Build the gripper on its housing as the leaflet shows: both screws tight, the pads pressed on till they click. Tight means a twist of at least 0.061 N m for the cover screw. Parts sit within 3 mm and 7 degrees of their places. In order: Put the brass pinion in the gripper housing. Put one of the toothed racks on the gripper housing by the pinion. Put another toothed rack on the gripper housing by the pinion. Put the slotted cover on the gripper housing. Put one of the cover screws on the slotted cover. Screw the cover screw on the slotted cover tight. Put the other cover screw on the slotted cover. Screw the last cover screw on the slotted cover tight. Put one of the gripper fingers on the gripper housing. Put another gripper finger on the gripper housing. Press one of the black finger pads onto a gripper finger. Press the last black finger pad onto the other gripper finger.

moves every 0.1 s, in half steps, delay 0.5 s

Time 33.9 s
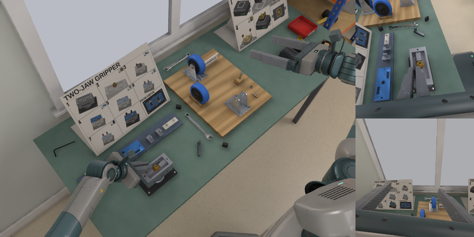C558 R574677429425530558565524572128e688703420 L486777369547577542567500426007e433712259

hold
hold
hold
hold
hold
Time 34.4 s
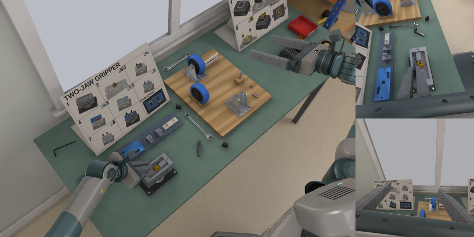C558 R574676429425530558565524572128e688703420 L486777369547577542567500426022e433712259

hold
L501476498
L506456500500498500500
L529440514502488501500
L557444530502476501506
L586468544500464500500
L603496553501458498500
Re497502503 L611520556501454498500e518518598
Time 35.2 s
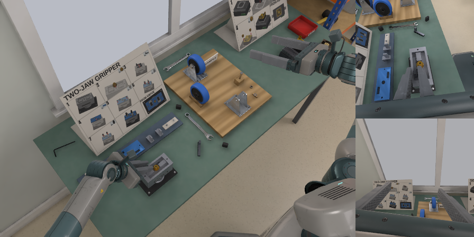C558 R574676429425530558565524572128e688703420 L486776369547577542567500426016e433711259

L613534557503454497500
L610542558503452497500
L606546559503450497500
L606550559503448497500
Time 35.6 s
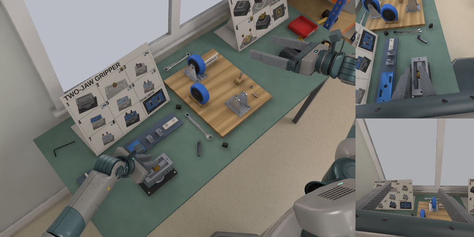C558 R574676429425530558565524572128e688703420 L494769374541578548576500435022e433705266

L606550559504448500500e575600643
L606554557504450500500e590604643
L601558555504452500500e600602634
L583560545504460500500e592592607
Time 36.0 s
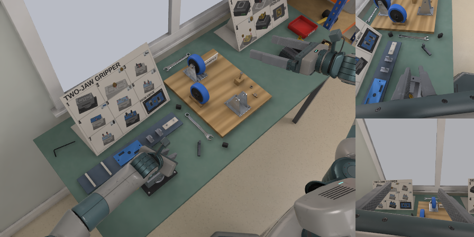C558 R574677429425530558565524572128e688703420 L510775383528578556589500455022e438713283

L562554532504470500500
L536538517503480499500
hold
L506508500
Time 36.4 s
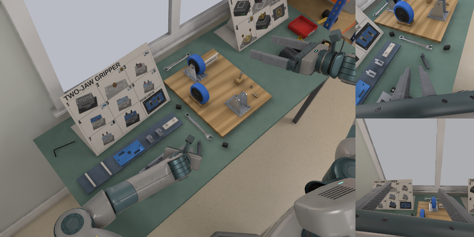C558 R574677429425530558565524572128e687703420 L526783392513577562598500479022e450728305

hold
hold
hold
L502504512499498502500
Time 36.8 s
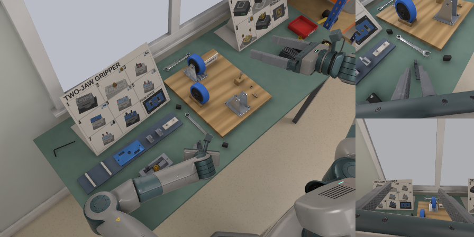C558 R574677429425530558565524572128e687703420 L536791398503576565600500495022e459738314

L502510527499494502500
L501520544500492500500
L502526553500492500500
L499528549
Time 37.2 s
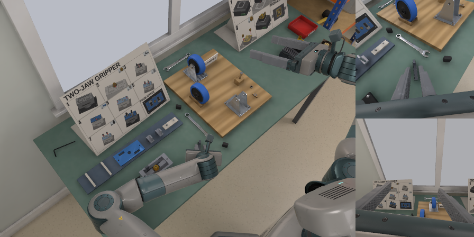C558 R574677429425530558565524572128e687703420 L536792398502576565600500497022e460739315

L500526541502496501500
L498518525
hold
hold
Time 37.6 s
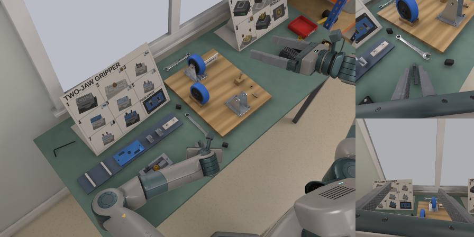C558 R574677429425530558565524572128e687703420 L537795404500576565600500500022e463740318

hold
hold
L501498498500500500478
hold
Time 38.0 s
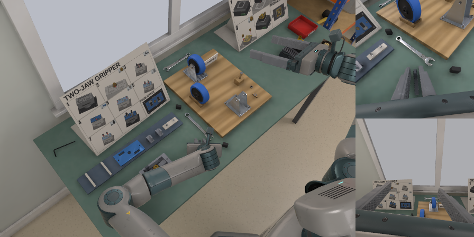C558 R574677429425530558565524572128e687703420 L537798409499576565600500502022e466743320

hold
hold
hold
hold
L498476495500504500500e491476501
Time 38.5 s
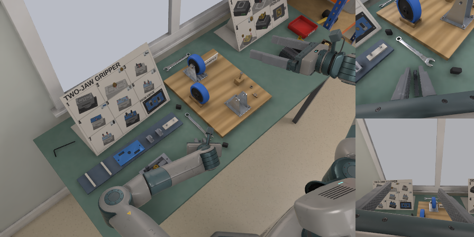C558 R574677429425530558565524572128e687703420 L537798409499576565600500502008e466743320

L496452488500510500500e478458495
L485424468500522500500e452432476
L476412443500532500500e428422449
L465416416500542500500e409420417
L461428400501548498500e405418396
L456442391501550498500e407424379
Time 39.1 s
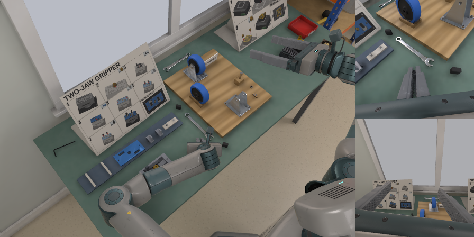C558 R574677429425530558565524572128e687703420 L536796409499576565600501500007e465740320

L452452390501552498500
L447456392498552499500
L439456397498552499500
L427452409498550499500
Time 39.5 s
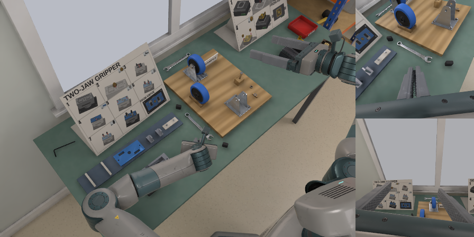C558 R574677429424530558565524572128e687703420 L532784399511576564598501481007e453729310

Re497500501 L416448425500550500500e457404374
L404450450501548498500
L394456469501544498500
L407480485501536498500
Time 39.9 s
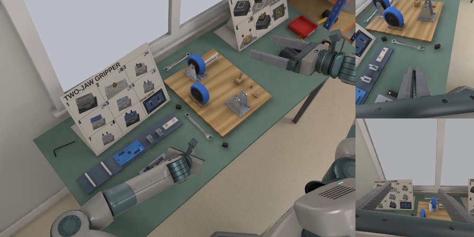C558 R574676429424530558565524572128e687703420 L524777383528576558590501456007e440717290

L431508493503528499500
L461522495
L480522496
hold
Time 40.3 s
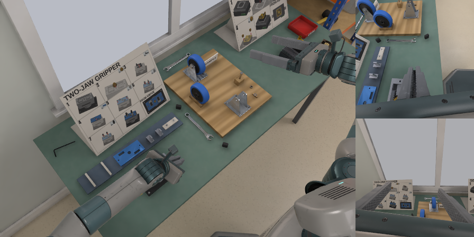C558 R574676429425530558565524572128e688703420 L511771373542577549575500434007e434705272

hold
hold
L501498498
hold
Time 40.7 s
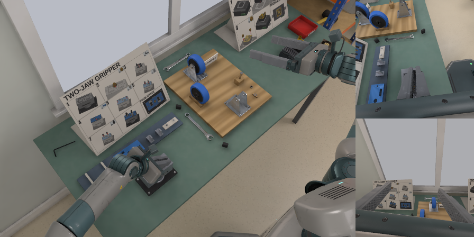C558 R573677429425530558565524572128e688703420 L502772373548576544567500426007e434707267

L501500498
L501502498
L501506498
L501510498
L502512496
L502512496
L500512496
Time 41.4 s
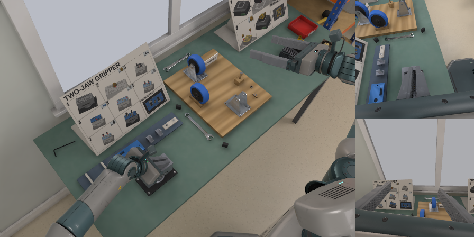C558 R574676429425530558565524572128e688703420 L502773373548576544567501426007e434708267

L499514497
L499512497
hold
L501504498
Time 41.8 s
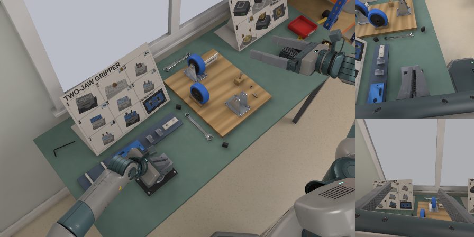C558 R574676429425530558565524572128e688703420 L502775373548576544567501426007e434709267

hold
hold
L501500498500502500514
L501500498500502500509
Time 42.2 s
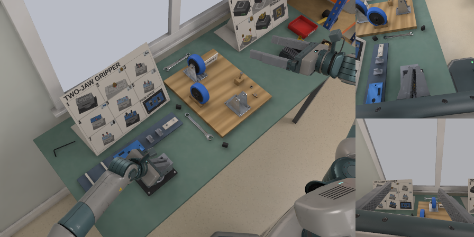C558 R574676429425530558565524572128e688703420 L502777373548576544567501426007e434710267

hold
hold
hold
hold
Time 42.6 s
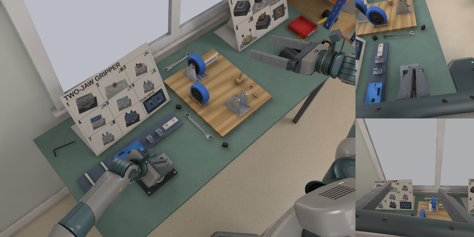C558 R574676429425530558565524572128e688703420 L502777373548576544567501426021e434710267

L499476497
L496454500
L479434515
L460434535501500498540
L433462557501500498540e504492532
L416500572501500498534
